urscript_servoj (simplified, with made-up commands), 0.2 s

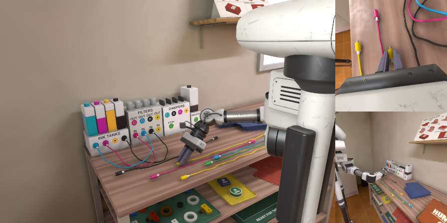R joints 69 82 -99 110 -65 58 -59, 690 45 17, 0 67 -75, 100 0 0, 13. Torso joints 619. Base. Camera -79 507 532, 84 -45 -31, -49 -87 -6
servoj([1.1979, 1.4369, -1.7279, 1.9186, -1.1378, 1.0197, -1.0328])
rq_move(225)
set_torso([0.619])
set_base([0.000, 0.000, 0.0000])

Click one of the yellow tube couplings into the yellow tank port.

servoj([1.1899, 1.4622, -1.7073, 1.9332, -1.1364, 0.9981, -0.9701])
rq_move(255)
set_base([0.000, 0.000, -0.0001])
